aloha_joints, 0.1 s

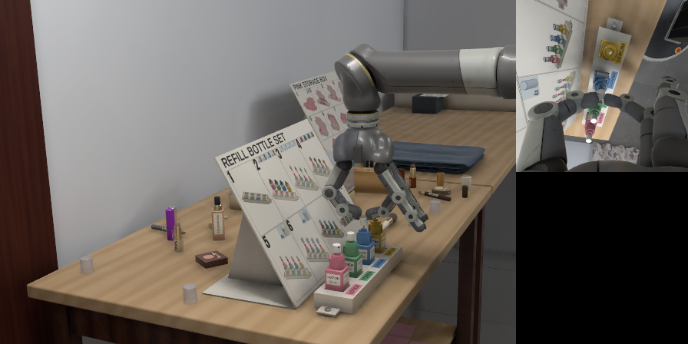R joints -98 82 -91 110 48 108 124, 431 343 120, -2 0 -100, -99 -17 2, 7, tips 0 -17 158, 30 105 173, 0 12 160, -30 106 172. Torso joints 749. Base. Camera -19 1629 543, 45 -86 -24, -89 -46 -3
[-1.718, 1.436, -1.580, 1.924, 0.835, 1.881, 2.167, 0.04, 0.000, -0.017, 0.158, 0.030, 0.105, 0.173, 0.000, 0.012, 0.160, -0.030, 0.106, 0.172, 0.749, 0.000, 0.000, 0.000]

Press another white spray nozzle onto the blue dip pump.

[-1.718, 1.440, -1.577, 1.926, 0.840, 1.878, 2.167, 0.00, 0.000, -0.011, 0.154, 0.030, 0.108, 0.170, 0.000, 0.003, 0.155, -0.030, 0.108, 0.171, 0.749, 0.000, 0.000, 0.000]
